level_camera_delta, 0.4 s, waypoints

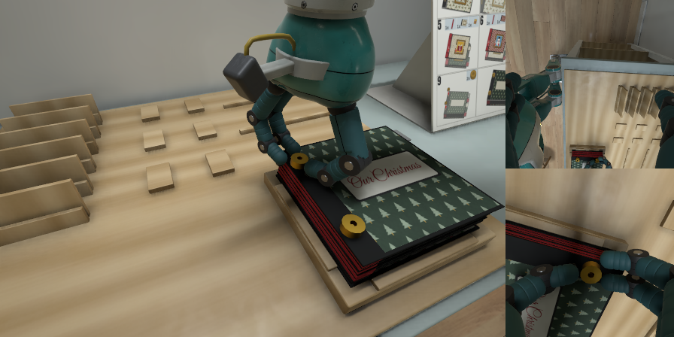R 50 177 199, -1 100 0, -66 -1 75, 19, tips 0 -18 129, 12 17 131, -12 17 130. L -385 -111 -44, 0 100 1, -38 -1 93, 126, tips 0 75 145, 12 -74 147, -12 -74 147. Base. Head -22 42. Camera 244, 0 67 74, 100 0 0

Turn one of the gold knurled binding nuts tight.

R501500500500394500501t500500500i500500500m500500500 L500500500 E500500
